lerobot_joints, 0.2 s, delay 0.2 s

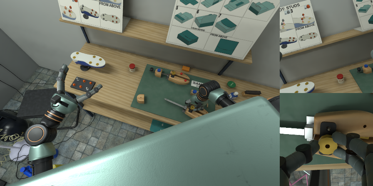R joints -22 39 96 37 -73 132, 301 -440 77, 0 0 -100, -61 -79 0, 16, tips 0 -17 144, 12 16 145, -12 16 145. L joints -21 8 124 92 -40 -5, 466 99 428, 71 -70 11, -65 -70 -31, 126, tips 0 75 145, 12 -74 147, -12 -74 147. Torso joints 920. Base. Camera 111 -21 863, 44 -15 -88, -33 -95 0
{"right_j1.pos": -21.6, "right_j2.pos": 39.0, "right_j3.pos": 95.7, "right_j4.pos": 37.5, "right_j5.pos": -73.0, "right_j6.pos": 131.6, "right_grip.pos": 13, "right_thumb_x.pos": 0.0, "right_thumb_y.pos": -17.3, "right_thumb_z.pos": 144.3, "right_index_x.pos": 11.5, "right_index_y.pos": 15.6, "right_index_z.pos": 145.1, "right_middle_x.pos": -11.5, "right_middle_y.pos": 15.9, "right_middle_z.pos": 145.2, "left_j1.pos": -20.5, "left_j2.pos": 8.5, "left_j3.pos": 123.7, "left_j4.pos": 92.2, "left_j5.pos": -39.9, "left_j6.pos": -5.2, "left_grip.pos": 100, "left_thumb_x.pos": 0.0, "left_thumb_y.pos": 75.1, "left_thumb_z.pos": 145.4, "left_index_x.pos": 11.5, "left_index_y.pos": -74.1, "left_index_z.pos": 146.5, "left_middle_x.pos": -11.5, "left_middle_y.pos": -74.1, "left_middle_z.pos": 146.5, "t1.pos": 920.5, "forward.pos": 0.0, "left.pos": 0.0, "turn_left.pos": 0.0}

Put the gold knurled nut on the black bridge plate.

{"right_j1.pos": -21.9, "right_j2.pos": 40.0, "right_j3.pos": 96.7, "right_j4.pos": 38.4, "right_j5.pos": -73.4, "right_j6.pos": 160.2, "right_grip.pos": 3, "right_thumb_x.pos": 0.0, "right_thumb_y.pos": -18.4, "right_thumb_z.pos": 144.3, "right_index_x.pos": 11.5, "right_index_y.pos": 16.7, "right_index_z.pos": 145.2, "right_middle_x.pos": -11.5, "right_middle_y.pos": 17.1, "right_middle_z.pos": 145.3, "left_j1.pos": -20.6, "left_j2.pos": 8.5, "left_j3.pos": 123.7, "left_j4.pos": 92.2, "left_j5.pos": -39.8, "left_j6.pos": -5.2, "left_grip.pos": 100, "left_thumb_x.pos": 0.0, "left_thumb_y.pos": 75.2, "left_thumb_z.pos": 145.4, "left_index_x.pos": 11.5, "left_index_y.pos": -74.1, "left_index_z.pos": 146.5, "left_middle_x.pos": -11.5, "left_middle_y.pos": -74.1, "left_middle_z.pos": 146.5, "t1.pos": 920.3, "forward.pos": 0.1, "left.pos": -0.1, "turn_left.pos": 0.0}
